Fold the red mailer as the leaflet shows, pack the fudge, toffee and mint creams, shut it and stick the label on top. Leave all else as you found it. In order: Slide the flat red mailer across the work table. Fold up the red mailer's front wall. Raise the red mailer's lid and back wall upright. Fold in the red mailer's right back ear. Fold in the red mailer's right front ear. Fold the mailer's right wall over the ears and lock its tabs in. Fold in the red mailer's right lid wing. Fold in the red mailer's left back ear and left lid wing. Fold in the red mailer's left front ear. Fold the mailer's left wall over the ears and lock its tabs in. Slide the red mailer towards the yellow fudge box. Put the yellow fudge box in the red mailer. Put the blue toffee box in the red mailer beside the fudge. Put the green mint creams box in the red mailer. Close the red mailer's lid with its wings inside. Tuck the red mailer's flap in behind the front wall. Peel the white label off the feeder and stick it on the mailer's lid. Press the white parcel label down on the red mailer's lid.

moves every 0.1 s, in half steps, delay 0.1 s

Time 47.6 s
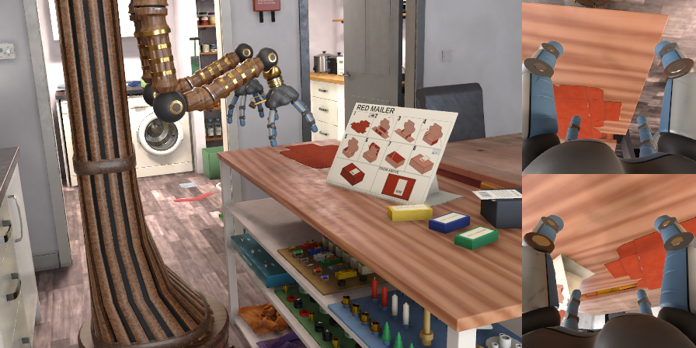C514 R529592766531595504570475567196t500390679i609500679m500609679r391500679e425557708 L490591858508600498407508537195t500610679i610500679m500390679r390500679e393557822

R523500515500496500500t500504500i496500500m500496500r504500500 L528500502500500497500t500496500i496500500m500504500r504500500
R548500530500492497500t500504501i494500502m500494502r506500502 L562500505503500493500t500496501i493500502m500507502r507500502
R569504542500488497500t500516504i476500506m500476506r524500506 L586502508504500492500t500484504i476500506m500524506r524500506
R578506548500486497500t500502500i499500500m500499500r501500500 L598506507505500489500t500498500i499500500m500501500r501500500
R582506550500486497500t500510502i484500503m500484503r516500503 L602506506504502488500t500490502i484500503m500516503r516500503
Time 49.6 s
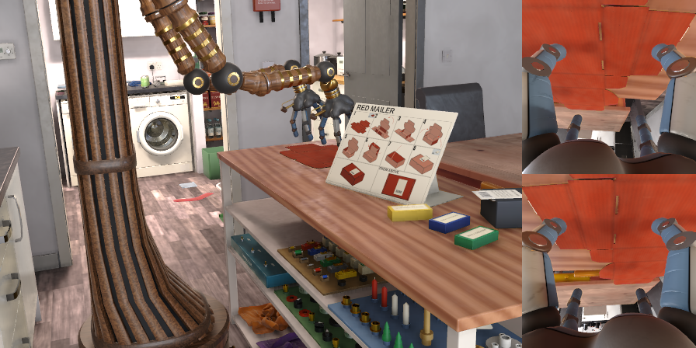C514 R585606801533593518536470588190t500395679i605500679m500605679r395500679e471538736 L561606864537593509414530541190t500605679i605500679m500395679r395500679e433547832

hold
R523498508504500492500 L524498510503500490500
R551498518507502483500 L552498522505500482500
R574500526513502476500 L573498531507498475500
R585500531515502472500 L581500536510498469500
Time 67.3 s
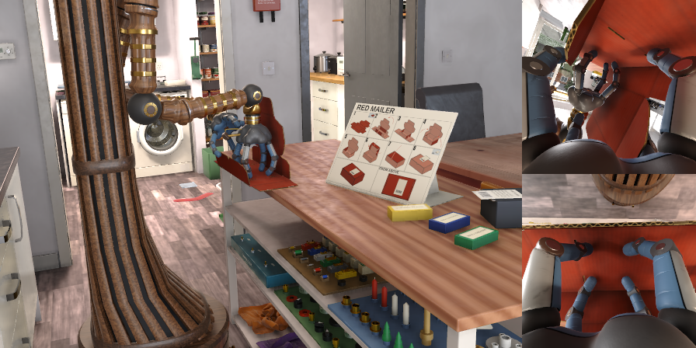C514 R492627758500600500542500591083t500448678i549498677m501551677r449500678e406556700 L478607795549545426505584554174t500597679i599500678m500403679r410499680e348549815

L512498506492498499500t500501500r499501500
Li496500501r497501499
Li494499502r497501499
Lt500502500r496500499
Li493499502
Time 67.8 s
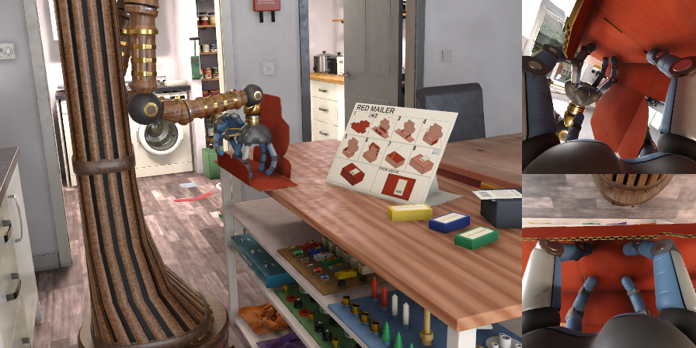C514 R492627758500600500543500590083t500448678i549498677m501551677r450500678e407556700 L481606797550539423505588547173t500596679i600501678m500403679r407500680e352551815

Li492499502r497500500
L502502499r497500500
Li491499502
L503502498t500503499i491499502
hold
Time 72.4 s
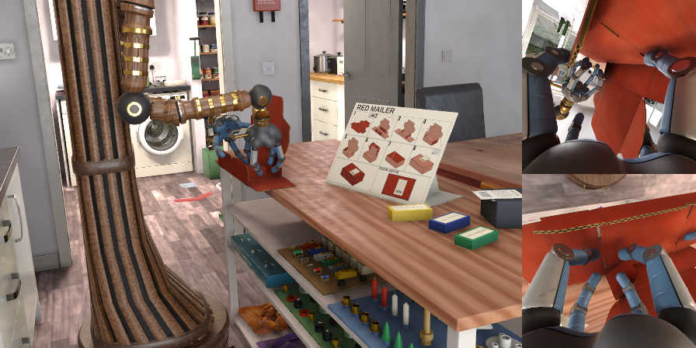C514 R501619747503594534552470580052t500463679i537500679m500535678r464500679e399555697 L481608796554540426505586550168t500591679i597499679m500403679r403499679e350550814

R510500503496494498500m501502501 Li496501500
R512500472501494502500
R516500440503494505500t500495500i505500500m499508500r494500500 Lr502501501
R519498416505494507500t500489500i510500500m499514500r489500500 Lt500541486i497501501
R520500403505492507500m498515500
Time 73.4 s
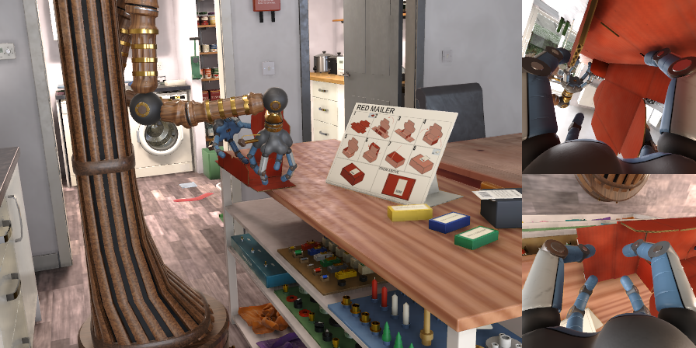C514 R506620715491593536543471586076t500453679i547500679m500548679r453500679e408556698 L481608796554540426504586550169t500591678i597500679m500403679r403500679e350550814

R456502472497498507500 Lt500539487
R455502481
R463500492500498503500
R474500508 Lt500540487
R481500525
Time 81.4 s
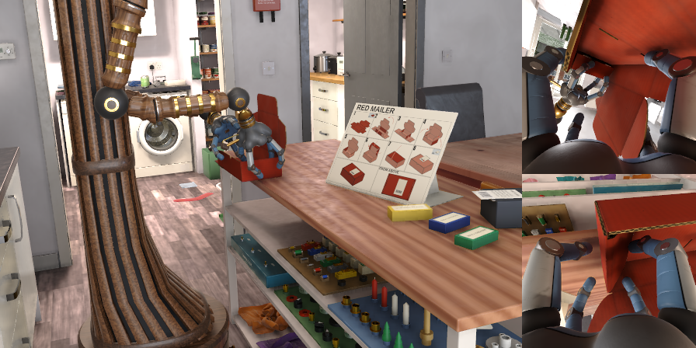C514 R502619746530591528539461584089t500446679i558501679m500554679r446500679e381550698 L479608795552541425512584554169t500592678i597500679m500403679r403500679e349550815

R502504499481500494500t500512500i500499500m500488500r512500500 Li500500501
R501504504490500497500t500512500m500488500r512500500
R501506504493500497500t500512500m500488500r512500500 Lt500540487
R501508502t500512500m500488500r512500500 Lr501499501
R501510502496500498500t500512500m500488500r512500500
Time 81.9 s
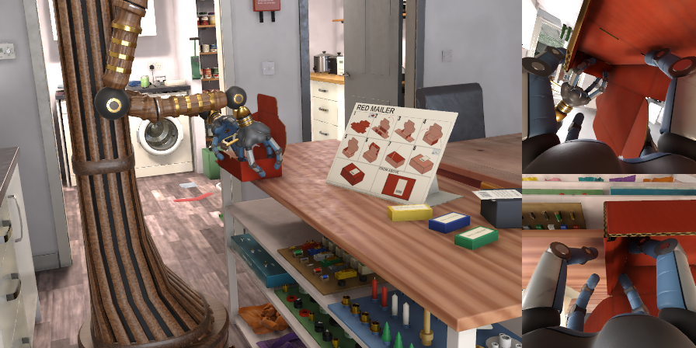C514 R502620746534593515538471588059t500462679i557502679m500540679r460500679e382551698 L479608795552541425512583554170t500593679i597500679m500403679r403500678e349550815

R502514499494500499500t500512500m500500499r512500500
R500518500t500512500r513500500
R502516499500500500500t500512500r513500500
R503508498506500501500t500502499i496499500m499494499r504500498 Lr501500501
R506506498510502503500t500510492i478499494m499475490r517500488
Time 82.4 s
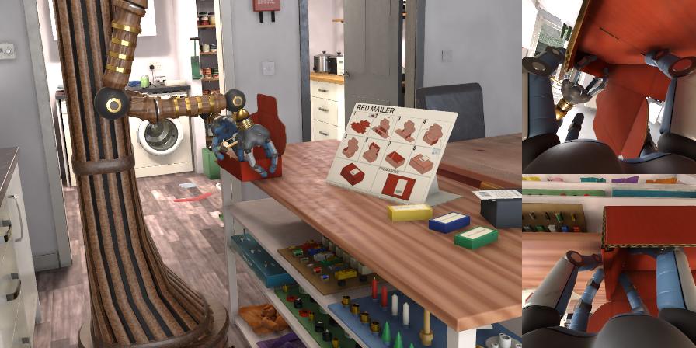C514 R502623745535593514537472589041t500479680i556501678m501540679r478500680e382551698 L479608795552540425512584553170t500593679i597500679m500403679r403500678e349550815

R504506499511502505500t500521484i461498485m499459478r530500476
R503504500511500505500t500525481i459500480m499456472r534501473
R500502500511500505500t500523484i473497488m496462476r528504479
R500500500510500503500i485493494m492468479r524507482 Li500499499
R498500504511500505500t500520488i496495501m491477486r527503481
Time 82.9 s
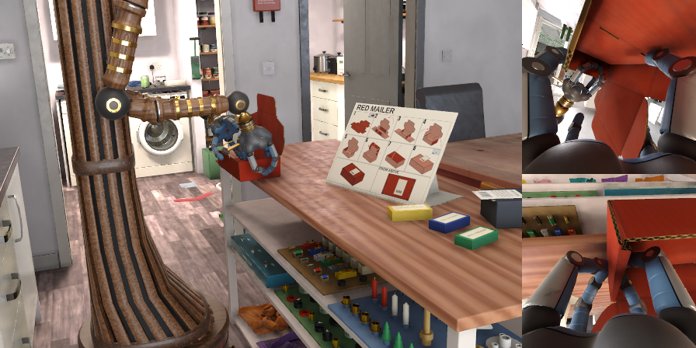C514 R503624745531592523539465585009t500488672i520502666m505516670r490497670e382551698 L479608795552541425512583554170t500593679i598500679m500403679r403500679e349550815

R498498504511500505500i496496500m490476485r529503478
R501498504512498504500i494496498m490475483r527503480 Li499500500
R501500504513498505500t500520486r527503479
R501500504513500505500i494497497m489474481
R499500506512500504500
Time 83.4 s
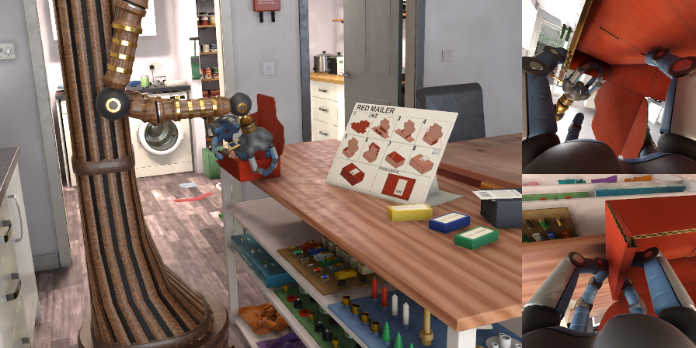C514 R502624744528591531540460582009t500488674i521502669m506517672r490497671e383551698 L479608795552541425512583554170t500593679i598500678m500403679r403500679e349549815

Rm488474480
Ri494497497m487473480 Li499500501r501500500
Lt500540486
Ri495497497m486473479
R499502508497500500500
R499506508489500495500 Li498501500
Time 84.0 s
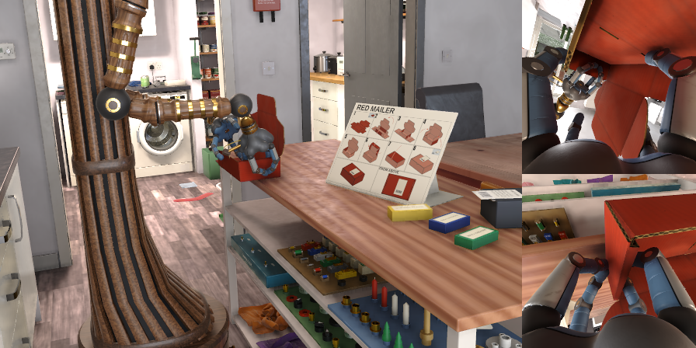C514 R502624744527590534541457581010t500488674i521502669m506517672r490497671e383551698 L479608795552541425512583554170t500593678i598500679m500403679r403500679e349549815

R498510511484498494500i496497498m485473479
R498514511481498494500i497498499
R498518511484500494500i497497499m484474480r528503478
R500522510488500496500i490498494m495475482r527503479
R499524508492498499500
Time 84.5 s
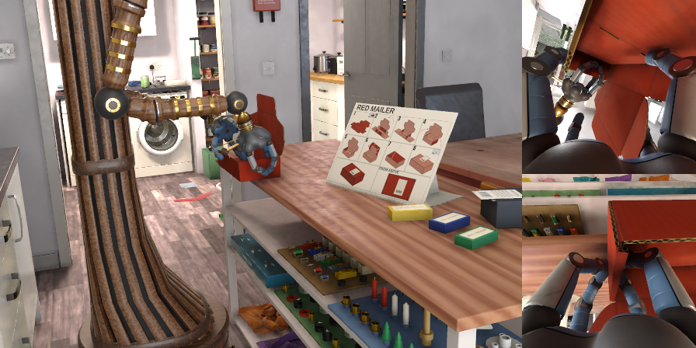C514 R502624745534592518538468587008t500488673i520502668m505516671r490497671e382550697 L479608795552541425512583554170t500593678i597500679m500403679r403500679e349549815

R499526508492500499500t500519486
R500528510490500500500
R498530511490498500500
R499530508493498500500m493477484
Ri492496496
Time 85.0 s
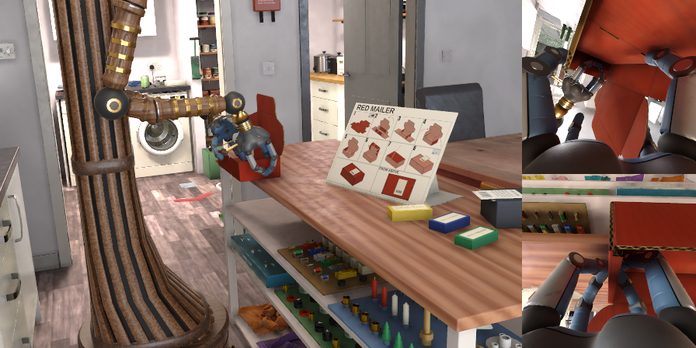C514 R503625745537592510537475589006t500490673i519504666m507515670r490498671e382551698 L479608795552541425513583554170t500593678i597500679m500403679r403500679e349550815

R499528508 Lr500500499
hold
hold
R492514506505502504500t500514490i494496497m496481488r522501485
R487500502511506505500t500506497i497499499m498493496r509501495 Lr500499501
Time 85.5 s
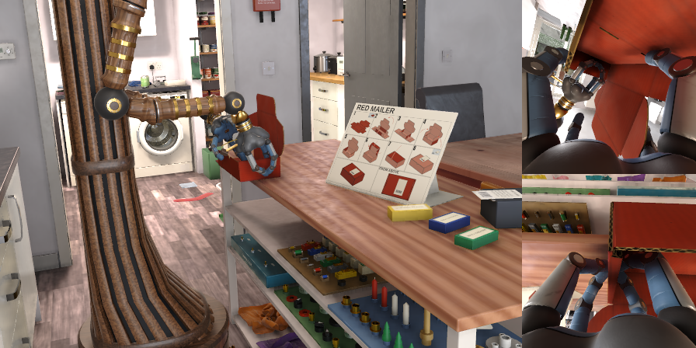C514 R503625744537592510538475589006t500490672i519505666m507515670r490498671e382551698 L479608795552541425513583554170t500593678i597500679m500403679r403500678e349550815

R483484500514508502500t500499500i501500500m500500499r500499500 Li498501501
R485468496514508500500t500500499i500500499m500500499 Lr500499501
R490452492514508500500t500500499i500500499m500500499r500500499 Li498500501
R498440490514506502500t500501499i501500500m499500500r500500499
R504434488513502508500t500498499i503500500m499502499r497500499
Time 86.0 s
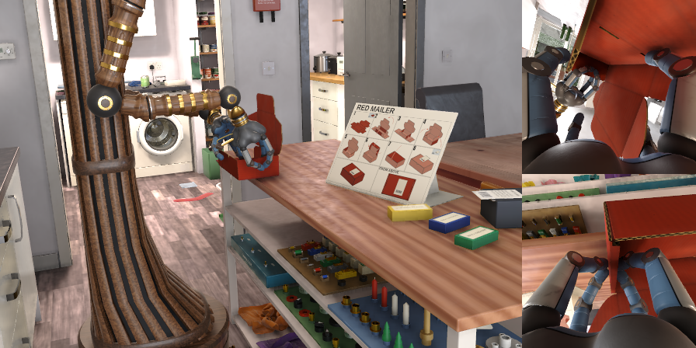C514 R500618744537591518544465583012t500486674i521504667m508518671r489498672e376548697 L479608795552541425512583554170t500593678i598500679m500403679r402500679e349550815

R508434484513498515500t500482503i520498507m496516504r482500504e522510511
R511450480511494519500t500475504i532496509m493526506r473501506 Lr501500500
R510470473508490519500t500477504i527496508m494523506r474501506 Lt500539487
R512484462508488519500t500486502i514498505m496513504r483501504
R516494450508488519500m498504502 Lr501500500
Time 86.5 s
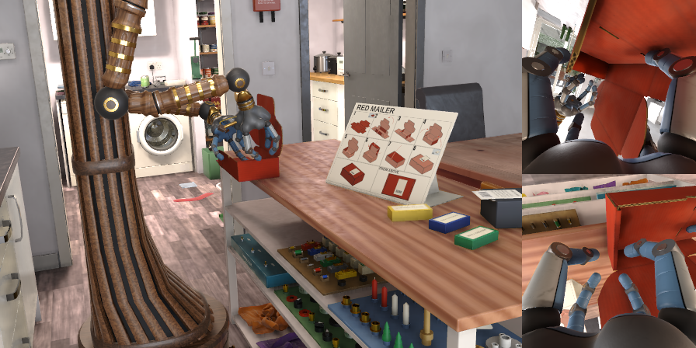C514 R500603738524593530546462581063t500460678i551501677m502542677r462499677e381551698 L479608795552541425512583554170t500593678i597500679m500403679r403500679e349550815

R522502438509492516500i499499501
R528508432509496513500t500499500i497499500r498500500
R532510441508498511500i496500500
R537508455506498513500i496500500 Lt500540486
R539506475504498509500i496500500 Li498499500
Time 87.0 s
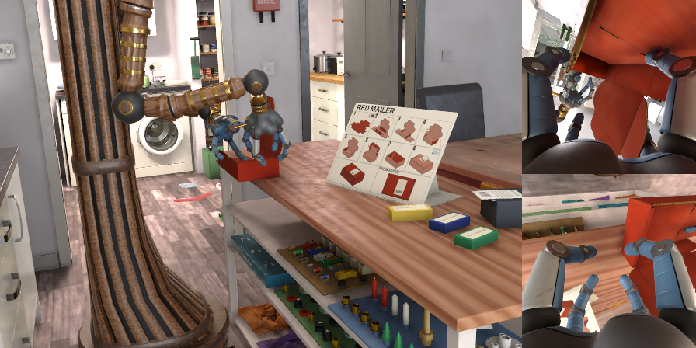C514 R506604722510592539546461580069t500456678i550500678m500544678r456500678e395554700 L479608795552541425512583554170t500593678i598500679m500403679r403500679e349550815

R541504493505498507500i496500500
R546504509504500502500i496500500
R548504520504502499500 Lt500539487
R535502522504502499500
R519500521505502497500 Li497500500
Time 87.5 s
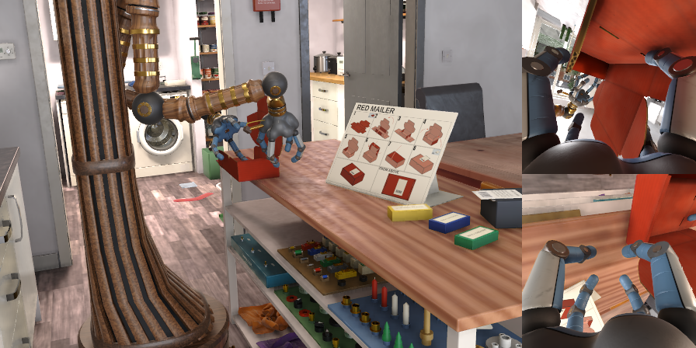C514 R518605722507590544547459578069t500456678i545500678m500544678r456500678e410556701 L479608795552541425512583554170t500593678i597500679m500403679r403500679e349549815

R498502528504504492500
R485502538505504489500 Lr500500501
R480502534502504489500
R477500523500504493500 Lt500540486
R467496506499502496500
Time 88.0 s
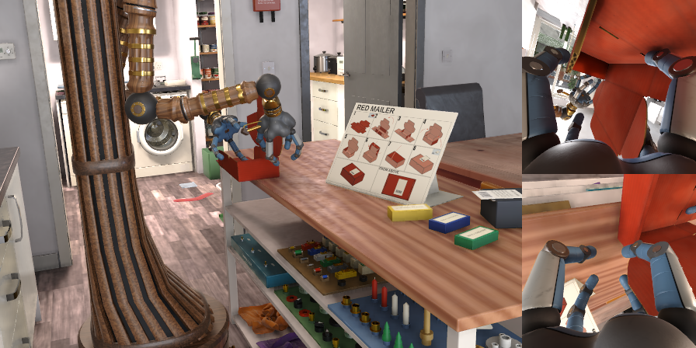C514 R516605730514588546546453575069t500456678i545500678m500544678r456500678e404556701 L479608795552541425512583554170t500592678i597500678m500403679r402500679e349549815

R454494493498500497500 Lt500541486r501500500
R444494490493500497500 Lt500540487
R442490497490500497500
R442488514488500496500 Li498500501
R447488532485500496500m504498500 Lt500539486r500500499
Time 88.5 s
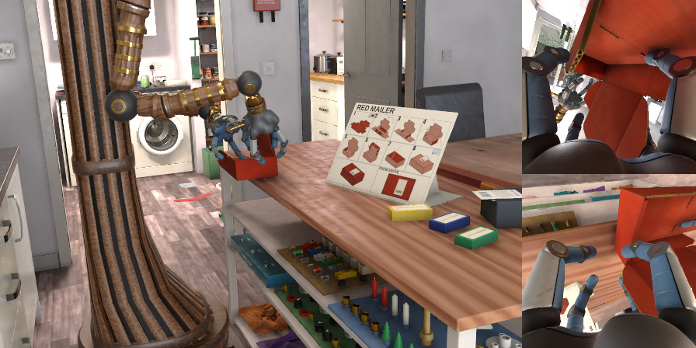C514 R503603729518590540546456577071t500456678i545500678m497546679r456500678e389553699 L479608795552541425512583554170t500593678i597500678m500403679r403500679e349550815

R463492548485498496500m505498500
R481494557487498495500m506500500
R501496563488498496500m507502500 Lt500538487
R512498565488498496500 Lr500499500
R519500555490498497500m504503500 Lt500537488
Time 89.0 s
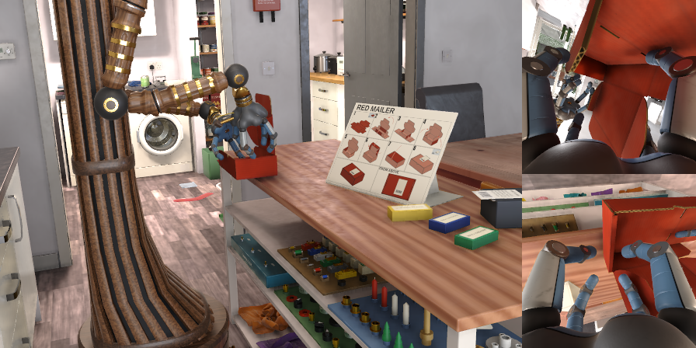C514 R496601740521593530545464582067t500456678i545500678m500542678r456500678e381551697 L479608795552541425513583554171t500594678i598500679m500403679r403500678e349550815

R520500539493498497500m502504501 Lt500536488
R509500516m500504501
R495502496498500501500m498504501 Lt500536488i497501501r501500501
R475502478500500503500m497504501e474492501
R459502470498498504500m497504501e457486498
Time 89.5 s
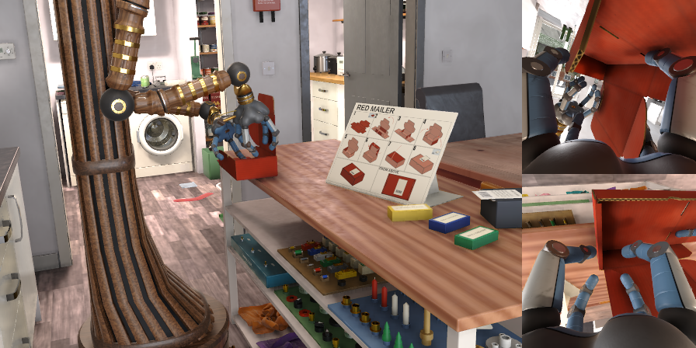C514 R497601747522594525543468584069t500456678i545500678m503544679r456500678e385552697 L479608795552541425512583554170t500592678i598499679m500403679r402500679e349550815

R443498474495498506500m497503501 Li496501501
R434494483493500507500 L496526498
R435492492490498510500
R447494501487498509500m500498499
R464498515487498509500
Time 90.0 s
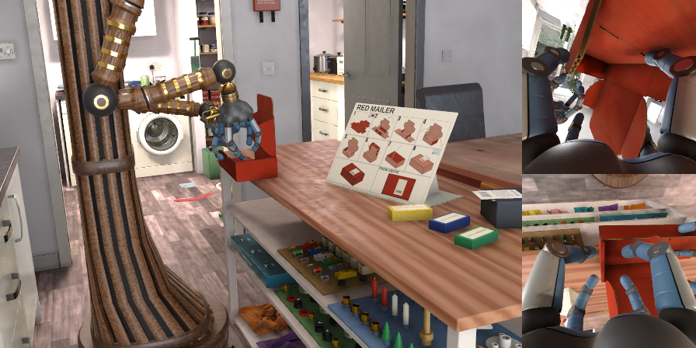C514 R482600741517596520544474586072t500456678i545500678m500547680r456500678e373547695 L479608795552541425512583554170t500593678i598500679m500403679r403500679e349550815

R482500530486500508500
R487504551486500508500m500499500 Li496502501
R483508566486498508500
R484510565486498508500
R491510553489500508500
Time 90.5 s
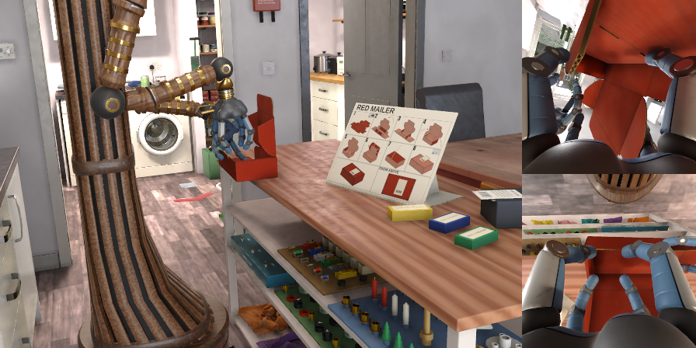C514 R474600751510599508544489589070t500456678i544500678m500545679r456500678e379550695 L479608795552541425512583554170t500593678i598500679m500403679r403500679e349550815

R506512537493500507500
R521516527494500509500 Li495502500
R541520523498500511500
R556526527500500510500
R557540526
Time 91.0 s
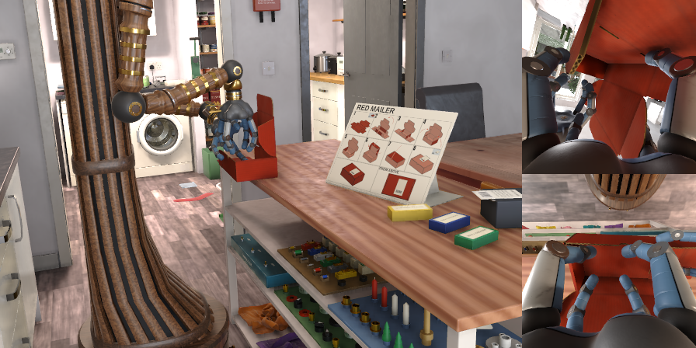C514 R479605762502600500545499589070t500456678i544500678m500545679r456500678e394554701 L479608795552541425512583554170t500593678i597500679m500403679r403500679e349550815

R551554523 Lr499500500
R537562511 Lt500537489
R524564503
R512556496 Li496501501
R507546495
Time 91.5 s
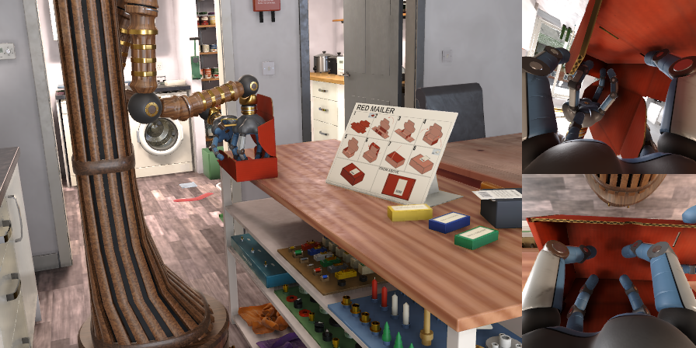C514 R489620765500600500545501589070t500456678i544500678m500545679r456499678e406556704 L479608795552541425512583554166t500592678i597500678m501406680r402500679e349550815

R503536498 Lt500538488m499497499r501500499
R502524499r499501501 Lr501500500
R502512499 Lt500539488
hold
Li496501501r501499500
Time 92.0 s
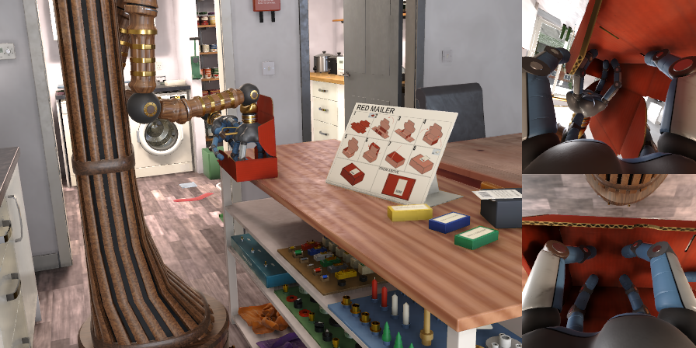C514 R489626765501600500545500589069t500456678i545500678m500545679r456499679e405556704 L479608795552541425512583554170t500592679i597500679m500402678r402500679e349550815

Lt500540487
R502506499i500500501 Li496501502
R502514499r499501500 Lt500541487
R500520500 L498522497490500507500m500501500
R502522499r499502500 L502504499488498511500t500541486i496501501
R502522499t500499501 L504486502486498515500
Ri501501502r499502501 L501486509489500515500
Rt500502500i497501500m500496500r504501500 L494492516496502512500i496499500
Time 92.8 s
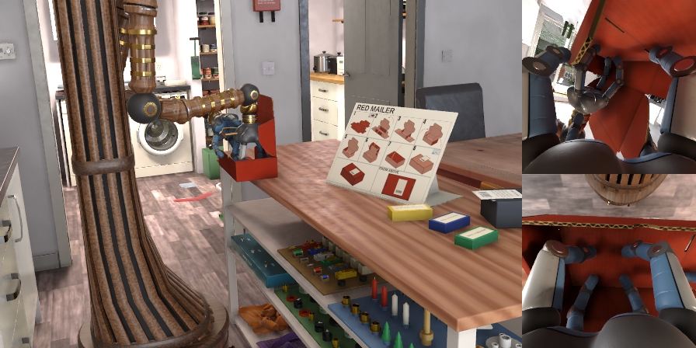C514 R489626765500600500545499589069t500456678i545500678m500545678r455499678e406556704 L479606795551539424511585551177t500600678i597502680m500403678r403500679e350550815

Rt500506498i490500497m500490497r510501497 L481500528506506508500t500522491r500500501
Rt500509497i486501496m500486496r514501496 L469504539510510508500t500516493i500499499
Rt500508498i489500497m500490497r510500497 L468504555512512511500t500510495i503499499
R501518502502498499500t500505500i497500500m500497500r502500500 L473502566512512516500t500505498
Rt500502501i504500502m500503502r496500502 L480498575511512522500t500500501i503500499r500500499
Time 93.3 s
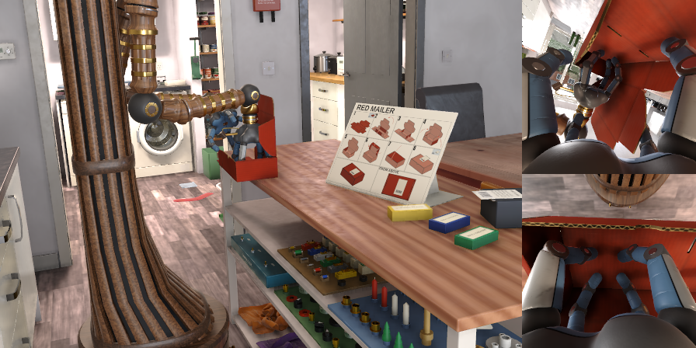C514 R489627764499600498545502589055t500459676i533500675m500533675r467500675e406556704 L474603803543547422508583554195t500617673i595500679m500403678r403500679e351551817

Rt500501501i506500502m500506502r494500502 L486494581510510525500t500490505i497500500m500504501r501500500
Rt500500501i507500502m500508503r493500502 L495498572511502526500t500477506i491500500m500510500r506500499
Rt500499501i507500502r492500502 L505504560511492529500t500476505i487500500m500513500r511500500
Ri507500502m500508503r493500502 L513506547510486532500t500483502i488500500m500512500r511500500
Rm500508503 L518508539509482533500t500490501i488500500m500513500r512500500
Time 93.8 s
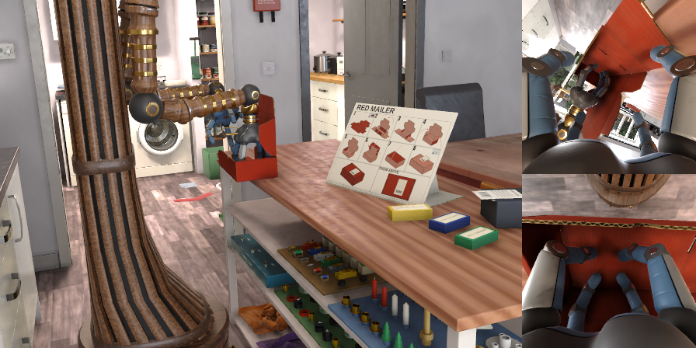C514 R489627765499600498545502589057t500458677i536500676m500534675r465500676e407556704 L470603821529560426495579561172t500602678i590500679m500410679r407500679e362554822

Rt500499501r495500502 L521510529507480531500t500493500i487500500m500512500r512500500
Ri506500502r495500502 L523512523509480530500t500493500i488500500m500512500r512500500
Rm500507503 L523514515511480529500t500491500i488500500m500512500r512500500
L521516509511478526500t500489500i488500500m500512500r512500500
Rm500507503r495501502 L521518505513476525500t500489500i488500500m500512500r512500500
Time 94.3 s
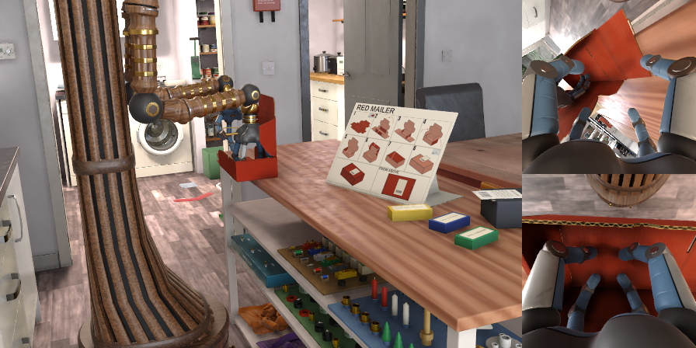C514 R490627765499600498545502589060t500457677i538499676m500536676r462499676e407556704 L476607831521574436458566563133t500583679i569500679m500431679r428500679e372556823

L521520505513476525500t500490500i489500500m500511500r512500500
L521520505512474524500t500489500i495500500m500505500r510500500
L520522503512472521500t500488500i496500500m500504500r505500500
L517524503514472520500t500488500i498500500r503500500
L515522504513476518500t500497499i494500499m500506499r506500499
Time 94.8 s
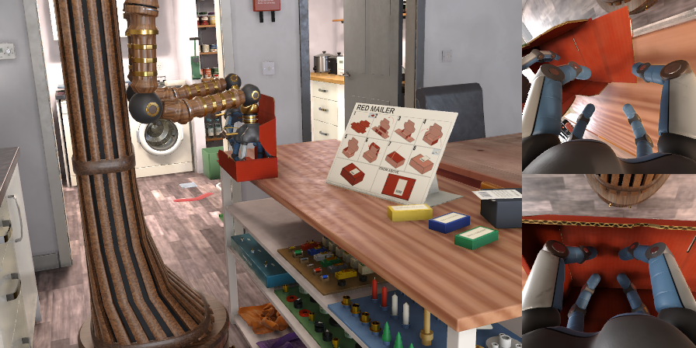C514 R490627765499600498545502589060t500457677i538499676m500536676r462500677e406556704 L481612834517584448433548556104t500567679i556500679m500443679r443500679e377556823

Rt500499501 L510512500508486511500t500488497i480500494m500521494r522500494
Lt500496500i501500500m500499500r500501500
Lt500491499i493500498m500507498r507500498
Lt500502502i511500503m500489503r489500503
hold
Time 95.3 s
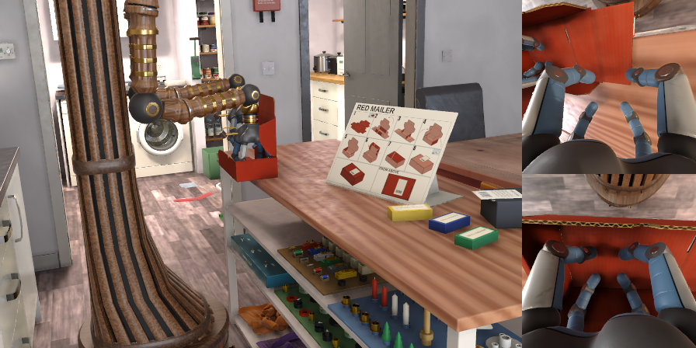C514 R490627765499600498545502589060t500457677i538499676m500536676r462500677e406556704 L484616835514589457420536549080t500552678i547500677m500453677r453500677e379556823

Li508500502
L505508487502496503500t500501500
L514520468510490510500r499500500
L518522460515488514500
L515516465518490512500
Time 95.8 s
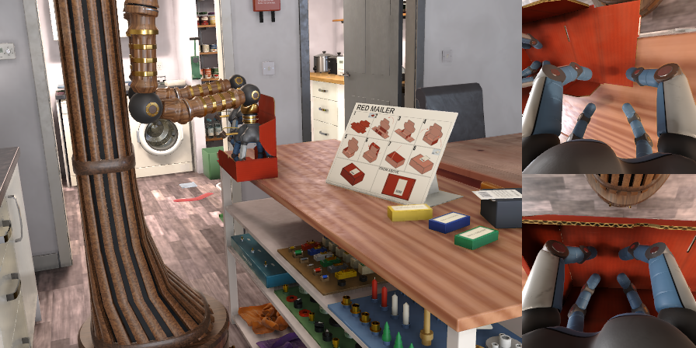C514 R490627765499600498545502589060t500457677i538499676m500536676r462500677e406556704 L484617833513590458419534547089t500555679i554500679m500446679r446500679e379556823

L499508471520494511500
L479498478520498508500
L461492479521500505500
L448492475520500503500
L445496463513500498500
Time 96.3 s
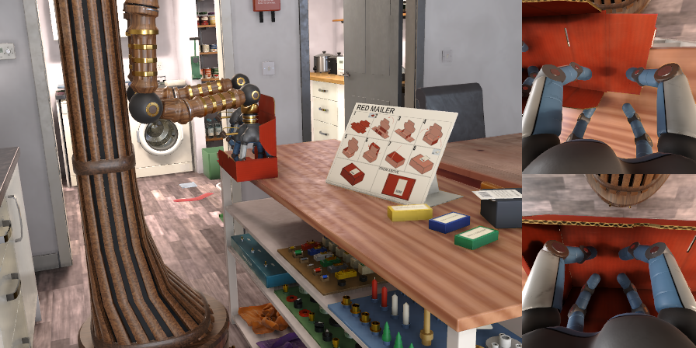C514 R490627765499600498545502589060t500457677i538499676m500536676r462500677e406556704 L482620825506597478413516547090t500555679i554500679m500445679r445500679e376556823

L451500451506498491500
L465502444499498488500m502501500
L484502443498500490500
L505500441m505501500
L521498439502504499500m506500499
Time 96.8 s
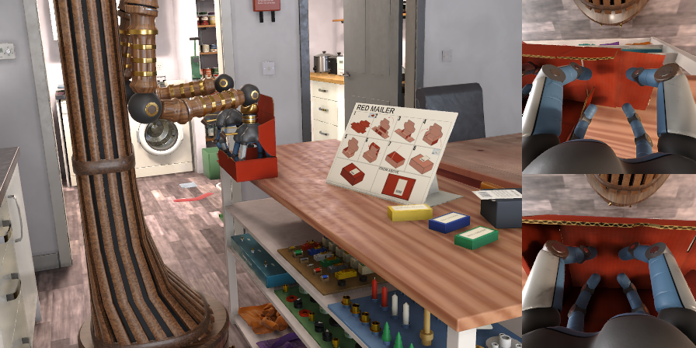C514 R490627765500600499545501589060t500457677i538499676m500536676r462500677e406556704 L472619815512598484413518545090t500555679i554500679m496445679r445500679e359553823

L532498445502504503500m506499499
L537500455502504506500m506498500
L530502474m504496500
L515502497498502501500m502496501
L497502520493502500500m500496501
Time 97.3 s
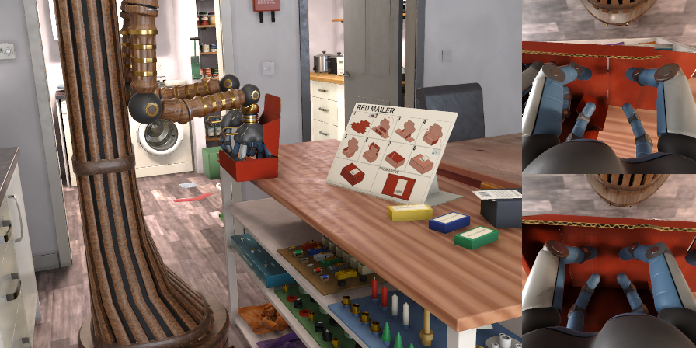C514 R490627765500600499545501589060t500457677i539500676m500537676r461500677e406556704 L478619801511598484413517546087t500555679i554500679m503448678r445500679e367555822

Rm500506502 L482504544488500496500m498496501
Rt500499501 L471506567485500493500
L463506583483500493500m497498500
Ri504500502 L459504588482500495500m498500500
Rt500500501m500505502r497500502 L463504583487500499500m498501500
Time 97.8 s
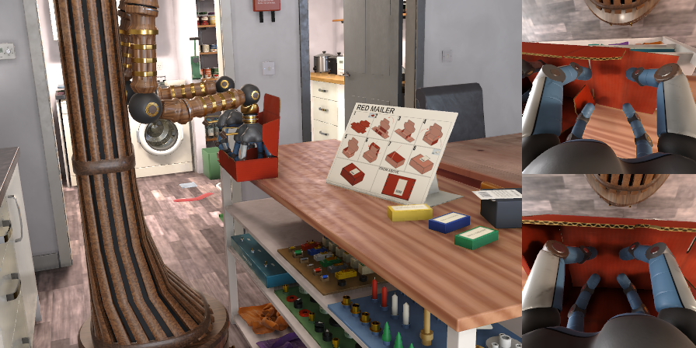C514 R490627765500600499545501589060t500457677i539500676m500537676r461500677e406556704 L474620812514596475414525545091t500555679i554500679m502444679r445500679e359553822

Ri503500502r497500501 L470502565495502503500m499502500
L474502540496502505500
Ri504500502 L469502519496502505500
Rt500499501m500506502r496500502 L458502503498502504500
L452502495499500506500
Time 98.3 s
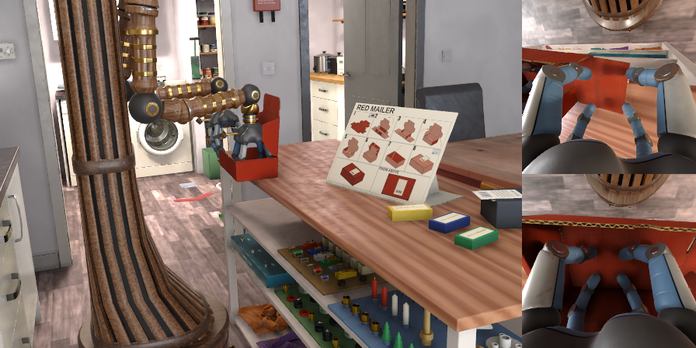C514 R490627765500600499545501589061t500457677i539500677m500537676r461500677e406556704 L464621829513593465415528544090t500555679i554500679m500445679r445500679e356552822

Ri505500502 L454502491498500504500
L468500486
L487500478
L503500466
L514500454
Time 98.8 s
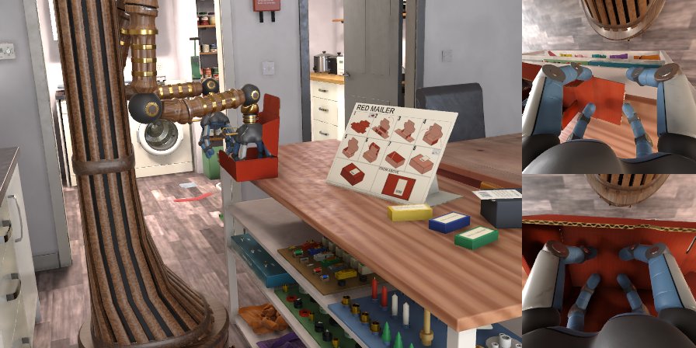C514 R490627765500600499545501589061t500457677i539500677m500538676r461500677e406556704 L454621827511593464414527543090t500555679i554500679m500445679r445500679e347549821

L514500458
Ri504500502 L513500474
L522498489
L539496504502500499500
L553496509
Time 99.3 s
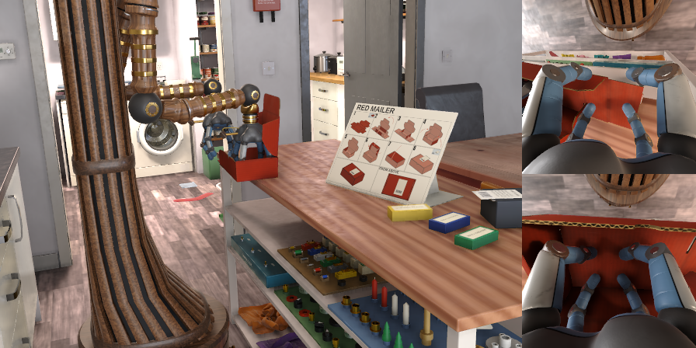C514 R490627765500600499545501589061t500457677i539500677m500538676r461500677e406556704 L458621818511593464414527544090t500555679i554500679m500445679r445500679e349550821

L558496506502500499500
L554494494502498496500
L547492477504498495500
L538494456505498497500
Rt500500501m500504502 L528496436503498498500i499498500
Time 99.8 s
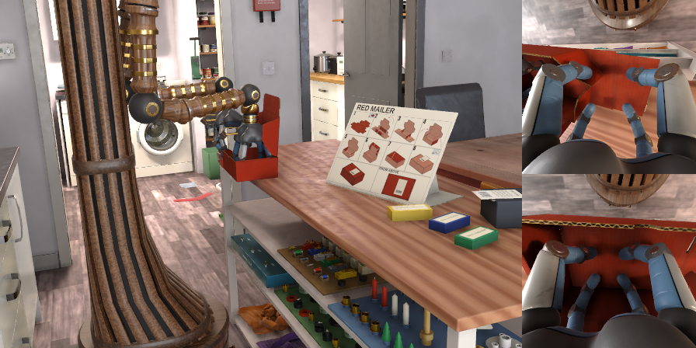C514 R490627765500600499545501589062t500457677i539500677m500538676r461499677e406556704 L472619818513593466415528544090t500555679i555502679m500445679r445500679e361553822

L521500429i500497500
L513506432i502497500
Rm500505502 L505508448
L501506470m502497500
Rt500499501i505500502 L498500501i503500501
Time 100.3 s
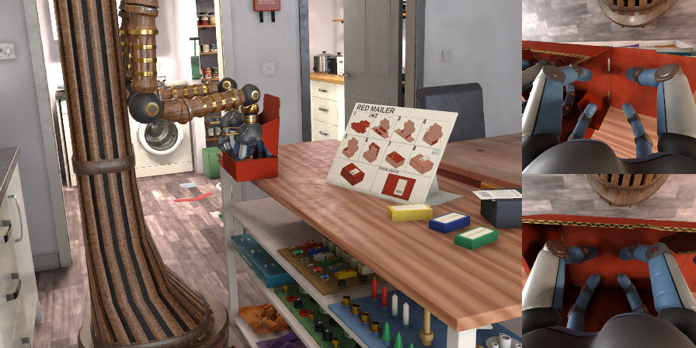C514 R490627765500600499545501589061t500457678i539500677m500538676r461499677e406556704 L477620802514593467414528543088t500555679i553498678m499448679r445500679e363554822

L494496529502500499500m502496500
L488494555i502501501
L480496575503498498500i501502500
L472500578505498494500i501502500m499498500
L465502571509498491500i500501500m499501500
